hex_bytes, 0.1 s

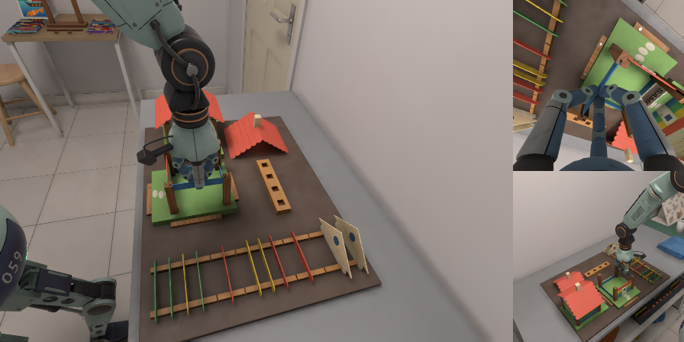R -89 401 372, 1 100 -1, -27 1 96, 0, tips 0 -8 145, 5 4 145, -5 4 145. Base. Camera 1320, 6 70 71, 100 -8 0

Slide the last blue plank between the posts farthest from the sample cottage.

8018028A6800800800CEB800800800800800800800800800800800800
